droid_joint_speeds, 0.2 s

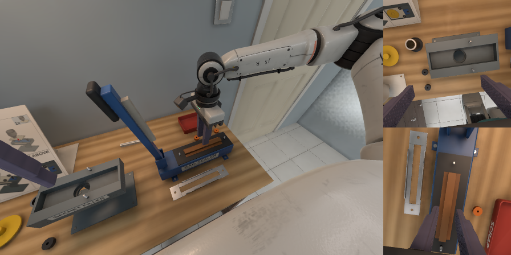R joints 113 46 -114 115 -78 77 -25, 405 -196 132, -1 0 -100, 100 -1 -1, 32. L joints 117 61 -88 122 115 -104 65, 340 250 272, 0 0 -100, 0 -100 0, 128. Torso joints 329. Base. Head -24 47. Camera 143 -32 518, 62 -28 -73, -41 -91 0

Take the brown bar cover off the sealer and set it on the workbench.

[-0.05, 0.00, -0.03, 0.02, -0.08, -0.05, 0.03, 0.75, 0.00, 0.00, 0.00, 0.00, 0.00, 0.00, 0.00, 0.00, -0.001, 0.000, 0.000, 0.00, 0.00, 0.00]
